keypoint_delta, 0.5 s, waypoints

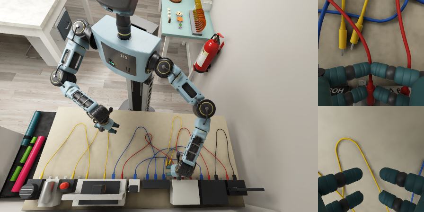R -198 883 283, 0 100 0, 96 0 -27, 20, tips 19 -18 109, 19 18 109, -19 18 109, -19 -18 109. L 220 958 50, -1 100 0, 100 1 -1, 0, tips 19 5 108, 19 -6 107, -19 -11 108, -19 10 107. Base. Camera 984, 11 88 46, 99 -13 0

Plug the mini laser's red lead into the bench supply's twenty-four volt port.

R500501498496499502505499500t500500500i500501500m500500500r500500501 L499505508518499500485499500t500511501i500490501m500496501r500505501 B500500500
